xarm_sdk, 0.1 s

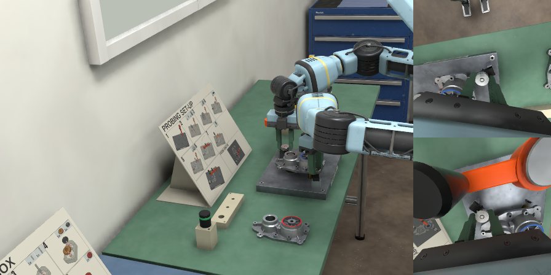R 623 -138 85, 0 0 -100, -100 1 0, 28. L 489 3 85, 0 0 -100, 38 92 0, 28. Base. Camera 181 1522 902, 37 -83 -41, -93 -37 -8
right.set_servo_cartesian([622.9, -138.0, 85.4, 179.9, 0.1, -90.4])
right.set_gripper_position(218)
left.set_servo_cartesian([489.3, 3.1, 84.8, -179.9, -0.1, 157.4])
left.set_gripper_position(215)
base.move(0.0, 0.0, 0.0)

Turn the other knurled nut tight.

right.set_servo_cartesian([623.8, -138.1, 85.5, 179.9, 0.1, -97.9])
right.set_gripper_position(311)
left.set_servo_cartesian([490.3, 1.9, 85.8, -179.9, -0.1, 149.9])
left.set_gripper_position(308)
base.move(0.1, 0.0, 0.0)
